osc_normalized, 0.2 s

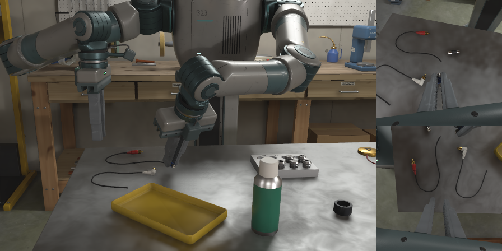R 506 -357 84, 0 0 -100, 99 -13 0, 19. L 558 -179 31, -49 -21 -85, -41 91 1, 9. Camera 1434 -209 379, -96 8 -29, 8 100 1

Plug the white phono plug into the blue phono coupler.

[0.000, 0.000, 0.000, 0.000, 0.000, 0.000, 0.70, 0.030, 0.008, 0.075, 0.033, 0.072, 0.279, 1.00]
